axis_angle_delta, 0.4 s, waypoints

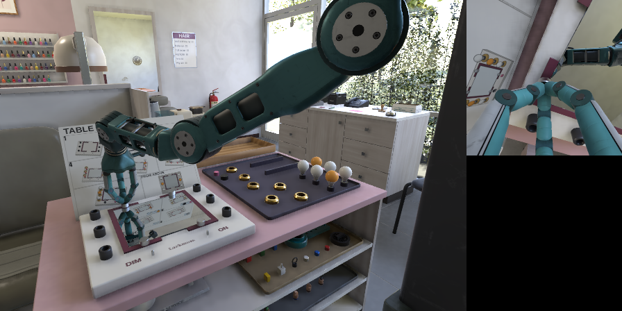R 628 282 66, 0 0 -100, -100 6 0, 0, tips 0 -7 153, 7 4 154, -8 4 153. Base. Camera -177 359 427, 82 -48 -30, -51 -86 -2

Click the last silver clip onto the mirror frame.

position: 0.0 0.0 -1.0; rotation: -0.80 -0.51 -0.31 0.1; thumb: 0.0 0.6 -0.3; index: -0.7 -0.4 -0.4; middle: 0.5 -0.3 -0.3
base: 0.0 0.0 0.0
